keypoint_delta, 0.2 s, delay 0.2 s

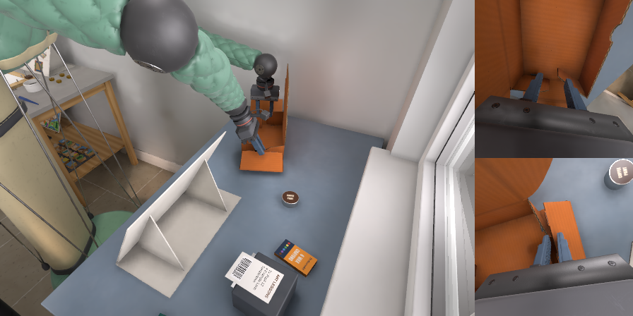R 64 634 800, 44 89 -12, -19 -4 -98, 15. L 93 620 1031, 1 100 1, -98 1 21, 43. Base. Camera 700, -2 64 77, 100 4 0

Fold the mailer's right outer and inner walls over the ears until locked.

R500502500499500499499500499 L480499512540508487540486498 B500500500
